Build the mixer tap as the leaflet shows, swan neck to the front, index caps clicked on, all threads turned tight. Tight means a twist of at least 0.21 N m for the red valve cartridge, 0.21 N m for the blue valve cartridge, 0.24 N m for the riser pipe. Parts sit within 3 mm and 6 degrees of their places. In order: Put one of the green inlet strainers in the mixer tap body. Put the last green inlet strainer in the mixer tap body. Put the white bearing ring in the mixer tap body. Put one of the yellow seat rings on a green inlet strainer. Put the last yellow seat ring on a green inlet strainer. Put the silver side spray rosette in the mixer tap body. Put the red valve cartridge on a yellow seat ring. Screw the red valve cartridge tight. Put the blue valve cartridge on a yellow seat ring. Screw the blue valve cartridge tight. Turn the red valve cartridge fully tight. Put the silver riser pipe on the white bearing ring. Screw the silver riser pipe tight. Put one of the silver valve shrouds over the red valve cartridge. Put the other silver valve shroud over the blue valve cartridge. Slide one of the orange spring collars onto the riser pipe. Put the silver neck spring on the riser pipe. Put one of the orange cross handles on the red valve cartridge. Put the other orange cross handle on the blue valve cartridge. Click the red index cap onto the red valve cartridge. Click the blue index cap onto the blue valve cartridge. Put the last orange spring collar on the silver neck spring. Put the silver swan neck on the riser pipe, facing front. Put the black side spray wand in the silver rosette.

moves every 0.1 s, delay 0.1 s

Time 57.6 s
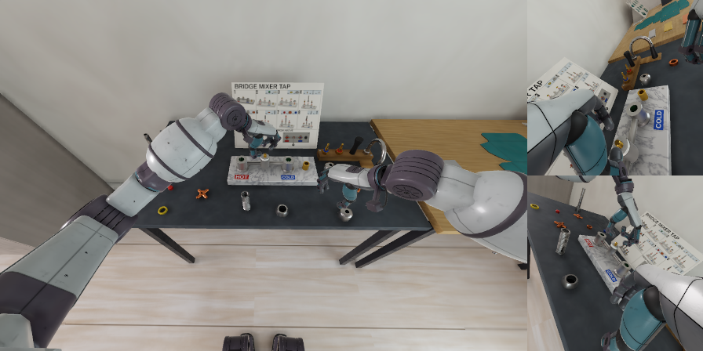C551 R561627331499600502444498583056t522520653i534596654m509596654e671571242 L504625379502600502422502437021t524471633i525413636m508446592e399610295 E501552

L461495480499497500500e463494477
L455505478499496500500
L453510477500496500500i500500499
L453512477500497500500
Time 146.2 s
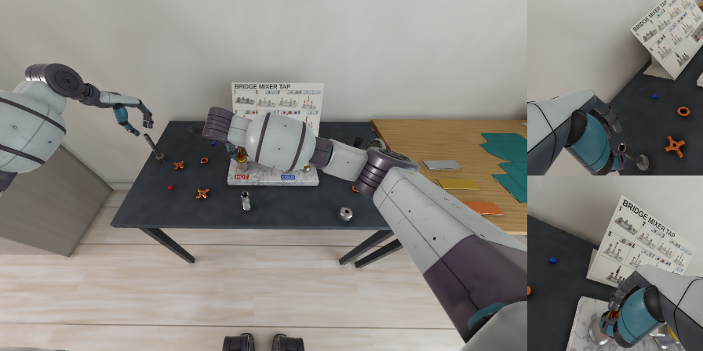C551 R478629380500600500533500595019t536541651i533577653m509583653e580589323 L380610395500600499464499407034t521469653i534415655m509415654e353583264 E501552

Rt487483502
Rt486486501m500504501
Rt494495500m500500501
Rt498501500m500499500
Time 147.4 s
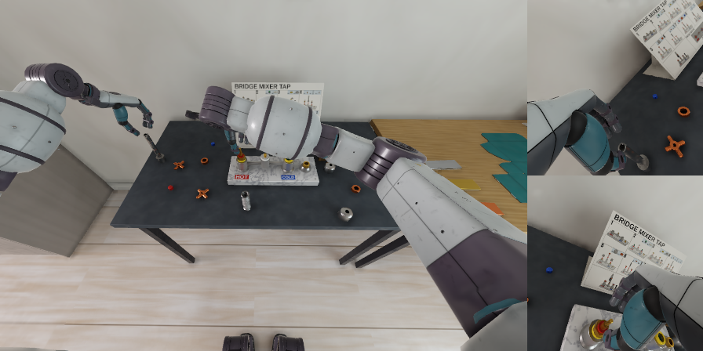C551 R480613380500600501531499595044t521526653i533590654m509590654e582582326 L380610395500600499464499407034t521469653i534415655m509415654e353583264 E501552

R552501513499487500500e557495483
R556507514499486500500e559497478
R554508513500485500500e558497475
R553508513500485501500e555496473
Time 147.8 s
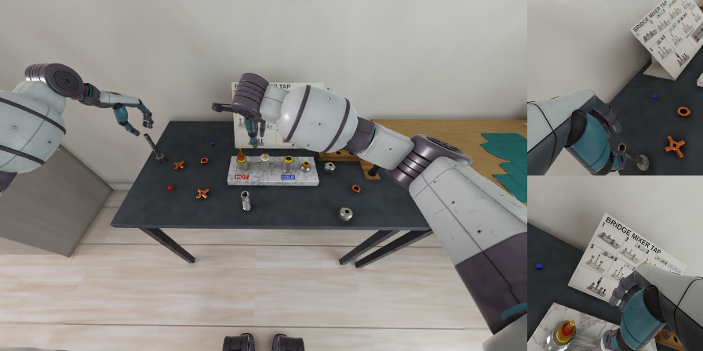C551 R498610385501600500515500599046t521525653i534591654m509591654e602578321 L380610395500600499464499407034t521469653i534415655m509415654e352583264 E501552

R553508513500486501500e552495472
R554507513500486501500e548494471
R555508513500486501500e545493470
R555508514500486501500e541492470
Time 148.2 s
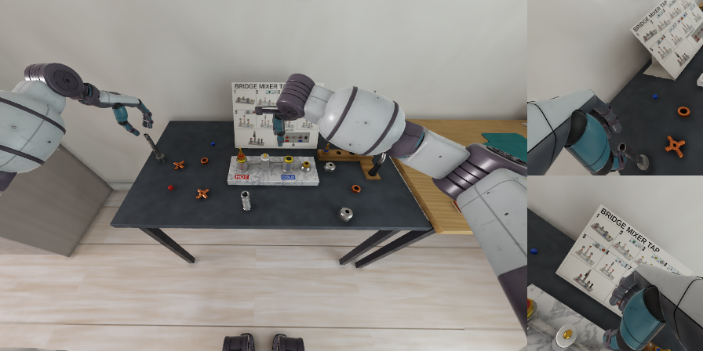C551 R518613390501600501496499600046t521525653i534591654m509591654e624576310 L380610395500600499464499407034t521469653i534415655m509415654e353583264 E501552

R554508514500486501500e536492471
R554507513500486501500e532492472
R554507513500486501500e528491474
R554508513500486501500e524492476
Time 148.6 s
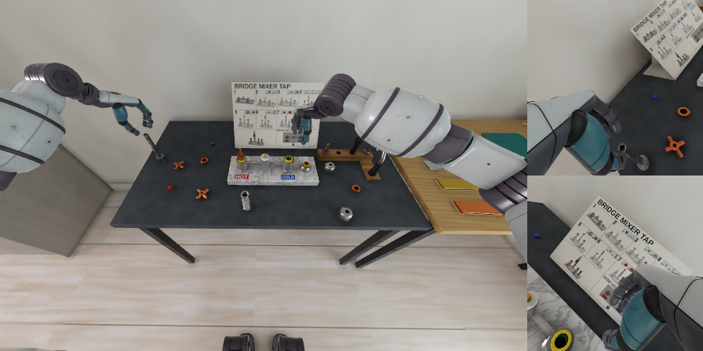C551 R543616397500600501473499596046t521525653i534591654m509591654e639572298 L380610395500600499464499407034t521469653i534415655m509415654e352583264 E501552

R553508513500486501500e520493480
R552508513500487500500e516494483
R545510512500489500500e511497487
R535513509500491501500e506500492
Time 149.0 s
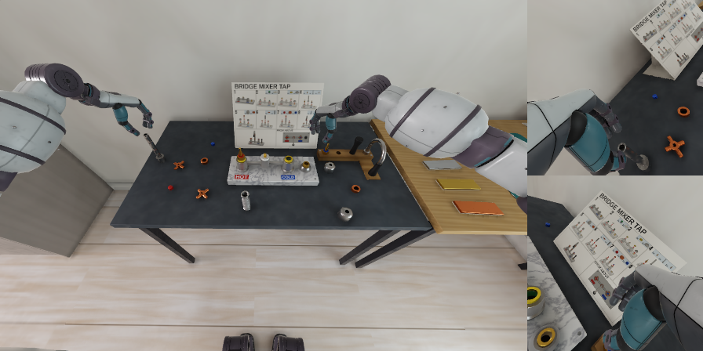C551 R565619403500600501454499589046t521525653i534591654m509591654e648569290 L380610395500600499464499407034t521469653i534415655m509415654e352583264 E501552

R522516505500494501500
R509513502
R502508501
R500504500500500499500
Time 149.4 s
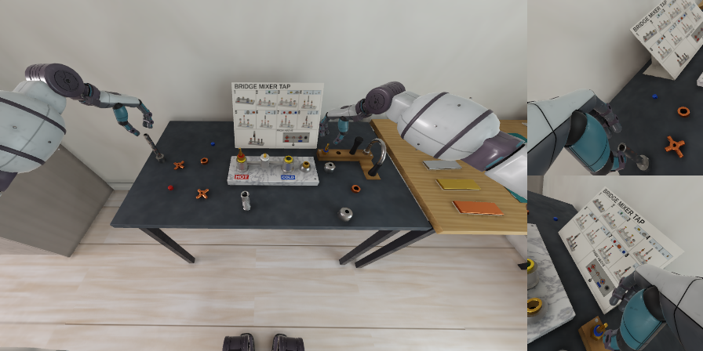C551 R575625406499600501446498584046t521525653i534591654m509591654e650570287 L380610395500600499464499407034t521469653i534415655m509415654e352583264 E501552

hold
R499500499
hold
R500504499
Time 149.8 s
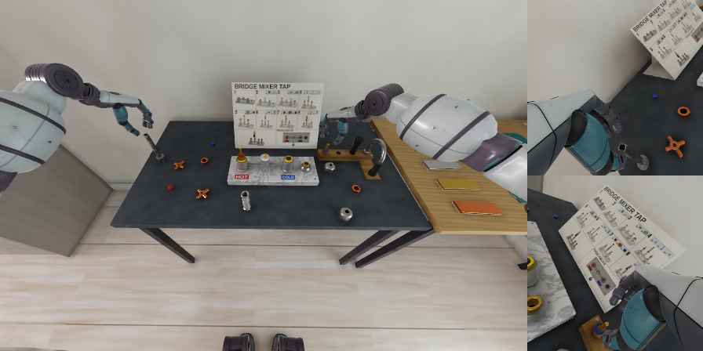C551 R575626406499600501445499584046t521525653i534591654m509591654e650570287 L380610395500600499464499407034t521469653i534415655m509415654e353583264 E501552

R500508499500501500500
R500517499
R499526500500501500500
R500532500
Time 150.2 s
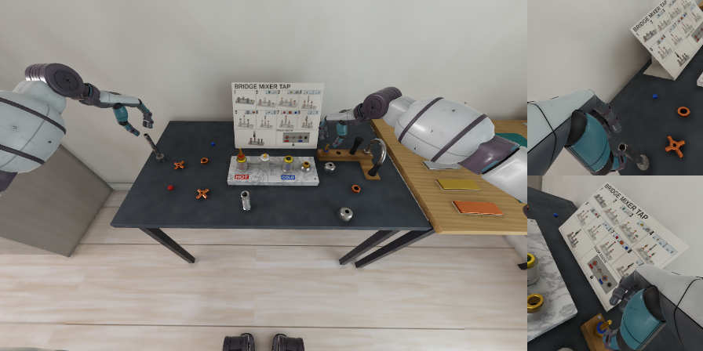C551 R575629406499600501446499584046t521525653i534591654m509591654e650572287 L380610395500600499464499407034t521469653i534415655m509415654e353583264 E501552

R500531500
R501523500e498506500
R500516500
R500508500
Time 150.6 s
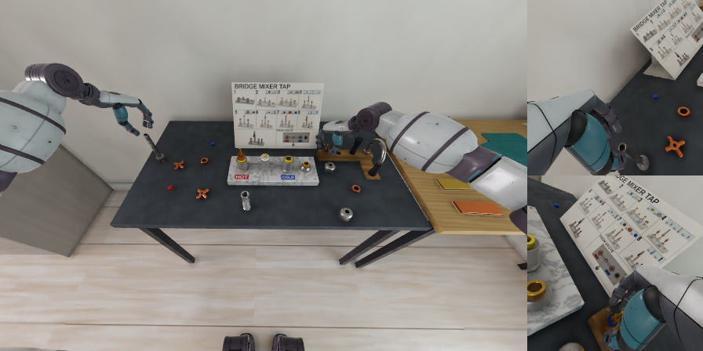C551 R575642406499600500447499585046t521525653i534591654m509591654e648576286 L380610395500600499464499407034t521469653i534415655m509415654e352583264 E501552

R500505499
R500501500
Ri499501500
Rt500504500i500497500m500496500
Rt500505500i500496500m500495500
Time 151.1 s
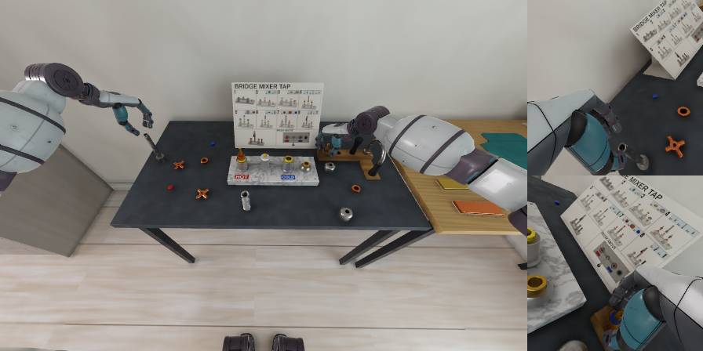C551 R575644406499600501447499585046t521525653i534591654m509591654e648577286 L380610395500600499464499407034t521469653i534415655m509415654e353583264 E501552

hold
Rt500504500i500496500m500495500
Rt500503500i500496500m500495500
Rt500503500
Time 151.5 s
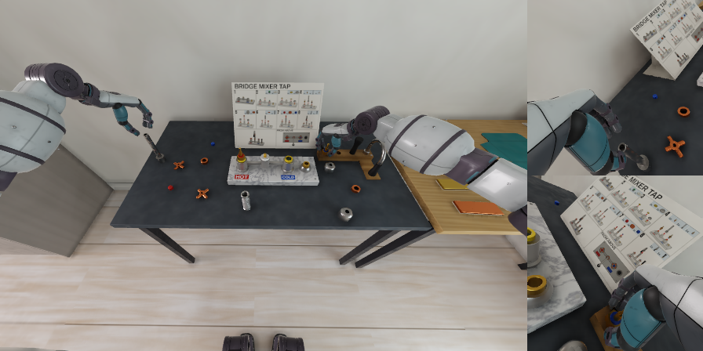C551 R575644406499600501447499585035t521530653i534586654m509585654e648577286 L380610395500600499464499407034t521469653i534415655m509415654e353583264 E501552

Rt500504500i500496500m500495500
Rt500504500i500496500m500495500
Rt500504500m500495500
Rt500499500i500496500m500501500
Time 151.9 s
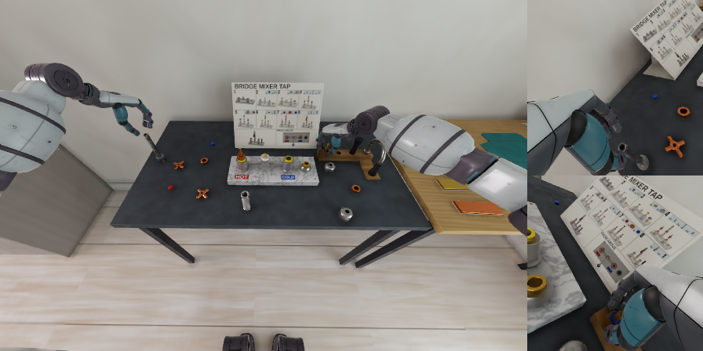C551 R575644406500600501447499585028t521533653i534582654m509580655e648577286 L380610395500600499464499407034t521469653i534415655m509415654e353583264 E501552

Ri500496501
hold
hold
Rt501514497i499495498m500494498
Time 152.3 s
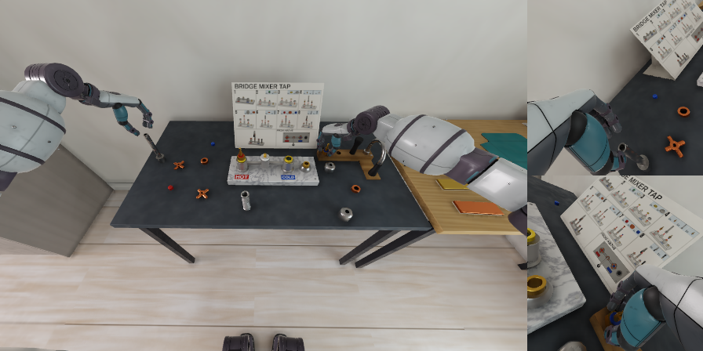C551 R575644406499600501447499585028t521532653i534578655m509581655e648577286 L380610395500600499464499407034t521469653i534415655m509415654e353583264 E501552

Rt502525493i498490496m500488496
Rt503532489i497486494m499485494
Rt502529490i498487495
Rm499485494
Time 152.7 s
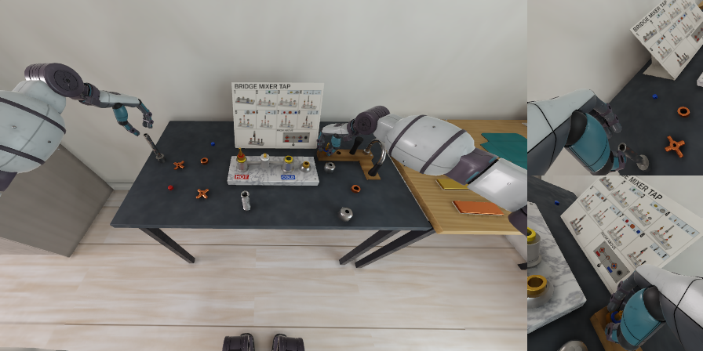C551 R575644406499600501447499585020t522537652i533576654m509579654e648577286 L380610395500600499464499407034t521469653i534415655m509415654e353583264 E501552

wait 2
Rm500484494
R500496501
R500490501
R500481500
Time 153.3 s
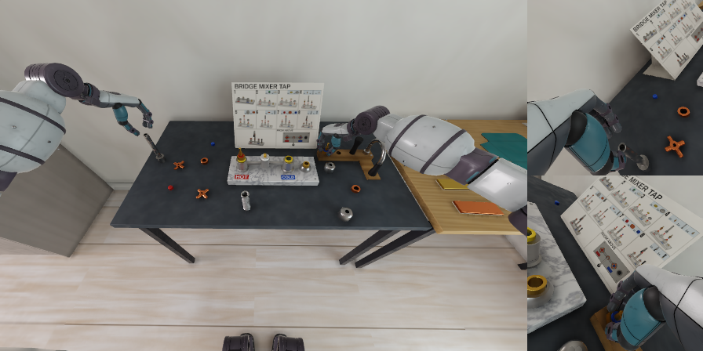C551 R575643406500600501447499585020t522537652i534575654m509579654e648577286 L380610395500600499464499407034t521469653i534415655m509415654e352583264 E501552

R499475499
R491472496500498500500
R481472490500497500500
R468474484500495500500e501491503
